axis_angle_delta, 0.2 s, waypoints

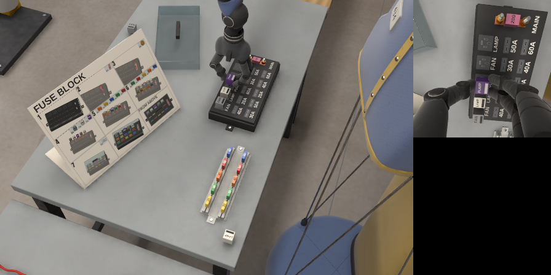R 489 -342 85, 0 -1 -100, -97 23 0, 23, tips 0 -23 176, 15 22 178, -15 22 178. Base. Camera 462 737 1251, 6 -58 -81, -99 -10 0

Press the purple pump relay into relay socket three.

position: 0.1 0.1 -0.3; rotation: 0.24 -0.97 0.01 0.5; gripper: 0.8; thumb: 0.0 1.2 -0.4; index: 0.0 -0.9 -0.2; middle: 0.0 -1.0 -0.3
base: 0.0 0.0 0.0
